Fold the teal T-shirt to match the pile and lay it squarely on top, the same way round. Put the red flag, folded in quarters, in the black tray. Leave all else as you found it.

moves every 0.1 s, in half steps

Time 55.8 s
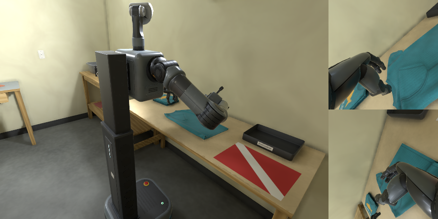C523 R582604539479496598551584515047t517515624i526579625m506578625r485579621e549575407 L520631592518598511417521448047t517486624i526421624m506422624r485422621e401592578

R573448516546560606500e511506517
R582448511551560607500e509510518
R588450506560562609500e506516521
R594454499568564613500
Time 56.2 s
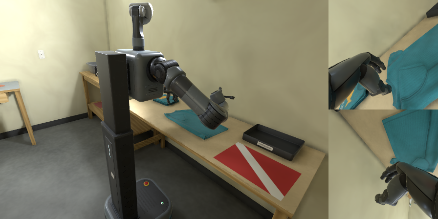C523 R603591541543464583487589545047t517515623i526579625m506578625r485579621e551577411 L520631592518598511417521448047t517486624i526421624m506422624r485422621e401592578

R597462490575566614500
R597480479580568615500
R590504473580568615500e502530538
R573530473573566609500e507524538
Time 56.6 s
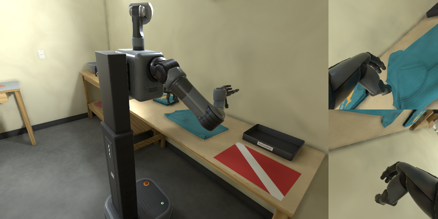C523 R623587536592487536469532590047t517515623i526579625m506578625r485579621e552583419 L520631592518598511417521448047t517486624i526421624m506422624r485422621e401592578

R555550476565564604500e505524541
R535566484555556595500e505520541
R516572492547552587500e507516538
R501574497540548581500e507514538
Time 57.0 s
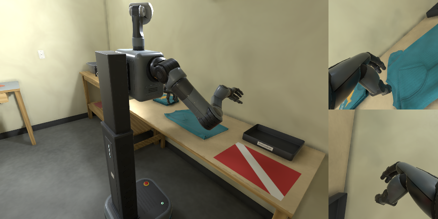C523 R634604530581558499521473594047t517515623i526579625m506578625r485579621e554587427 L520631592518598511417521448047t517486624i526421624m506422624r485422621e401592578

R489572504533544573500e506510536
R478566509526540567500e507508534
R469558510521536563500e507506529
R464550512515530554500e507504528
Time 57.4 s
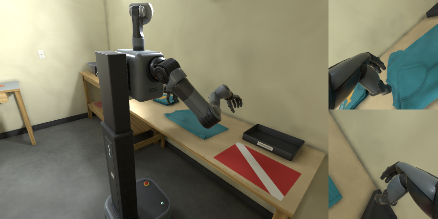C523 R628620532540592496562476575047t517515623i526579625m506578625r485579621e555590435 L520631592518598511417521448047t517486624i526421624m506422624r485422621e401593578

R464542512512526547500e505502524
R467534513509522539500e504502522
R469526510505518535500e503502518
R475518508503512525500e503502514
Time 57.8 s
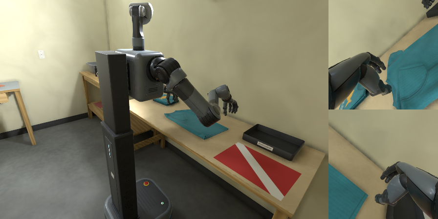C523 R620629534509600499579494561047t517515623i526579625m506578625r485579621e556590439 L520631592518598511417521448047t517486624i526421624m506422624r485422621e401592578

R483510507502508516500e502500510
R489506504502506510500e502500506
Re501500502
hold
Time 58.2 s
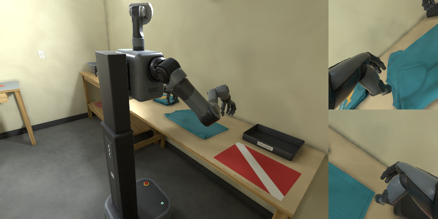C523 R617631536500600500582500557047t517515623i526579625m506578625r485579621e556590441 L520631592518598511417521448047t517486624i526421624m506422624r485422621e401592578

hold
hold
R500502500t500505500i499494500m500495500r500495500 L518502508499500503500t500494500i500505501m500504501r500505500
R500504500 L538502515497498503500
R502506499t500505500 L560504521498498505500i500505500m500505500
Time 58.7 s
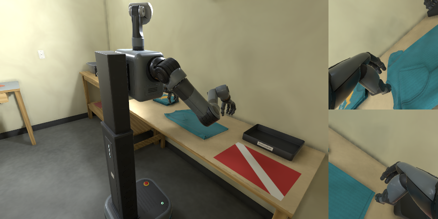C523 R616631535500600500582499557043t517517624i526576625m506576625r485576621e556590441 L523631593517598511417520448043t517483624i526424625m506423625r485424621e406594579

R502506499t500507499i500496499m500497499r500498500 L573506527496498506500t500495499m500502499
R500506500t500501500i500500499m500499500 L578504529496498506500t500499500m500501500
R500506500i500501500 L577504527496500506500
R499506498 L577504527496500506500e585500525
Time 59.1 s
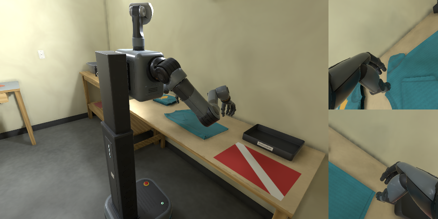C523 R617632535500600500582500557035t517521623i526572624m506573625r485573621e556591441 L541632599511599507417513446036t517479624i526427625m506426625r485427621e425598585

R500506500 L576504530498498505500e583496521
R500506500 L576504530498498505500e583494514
R500504500498500501500 L578506529496498506500e586490511
R500506500 L578506529495498504500e585484507
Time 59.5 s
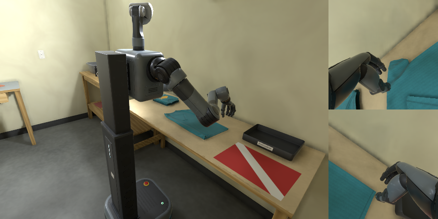C523 R617634535500600500582500557036t517521623i526573625m506573625r485573621e556591441 L558634606506600505417508445036t517479624i526427625m506426625r485427621e444596588

R500506500 L577504527497498503500
R497506499 L578504529498498505500
R497506499 L574506529496500506500
R500506500 L566504526497500503500
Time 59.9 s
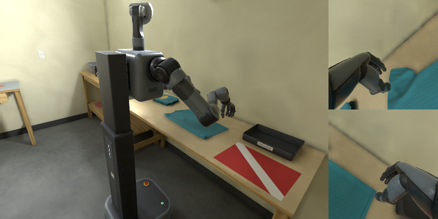C523 R617635535500600499582500557036t517521623i526573625m506573625r485573621e555591441 L573635611502600502417503444036t517479624i526427625m506426625r485427621e464590588

L556504521499498503500
R500502500 L541504516499498503500
L526502511
L511500506
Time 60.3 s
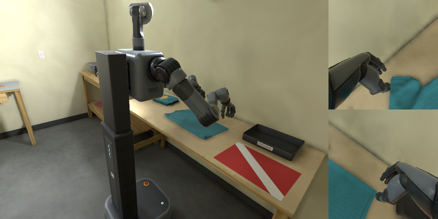C523 R617636535500600499582500557036t517521623i526573625m506573625r485573621e555591441 L584636615499600500418499443036t517479624i526427625m506426625r485427621e475585586

hold
hold
hold
R500502500
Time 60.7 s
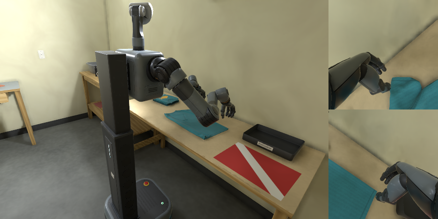C523 R617636535500600499582500557036t517521623i526573625m506573625r485573621e555591441 L585636615499600500418500443036t517479624i526427625m506426625r485427621e476585586

R500510500e500510500 L500510500e499508503
R500526500e501526497 L500526500e501524502
R500540500e499540498 L500540500e500538500
R500548500e498544501 L500548500e501544497
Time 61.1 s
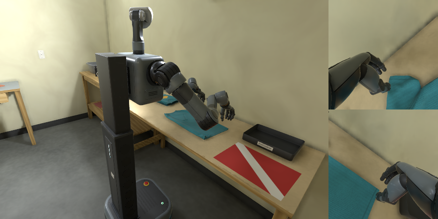C523 R617641535500600499582500557036t517521623i526573625m506573625r485573621e555596441 L585641615500600500418500443036t517479624i526427625m506426625r485427621e476590586

R500550500e498544501 L500550500e501542497
R500542500e500540500 L500542500e500540500
R500528500e502538499 L500528500e499538503
R500512500e504524499 L500512500e500524504
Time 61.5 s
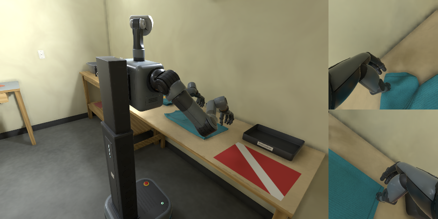C523 R617651535500600499582500557036t517520623i526573625m506573625r485573621e555605441 L585651615499600500418500443036t517479624i526427625m506426625r485427621e476599586

hold
hold
hold
hold
